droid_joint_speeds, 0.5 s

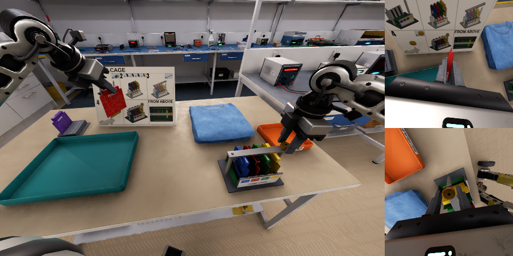R joints 83 41 -74 97 -94 102 130, 468 -189 142, 0 0 -100, -97 -23 0, 36. L joints 41 74 -9 110 -106 92 21, 463 419 255, 58 0 -81, -1 -100 -1, 11. Torso joints 361. Base. Head 16 40. Camera 122 23 443, 74 20 -64, 27 -96 0

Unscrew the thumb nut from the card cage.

[0.03, 0.00, -0.04, 0.00, 0.02, -0.01, 1.06, 0.67, 0.01, 0.00, 0.00, 0.00, 0.00, 0.01, 0.00, 1.00, -0.002, 0.000, 0.000, 0.000, 0.00, 0.00]
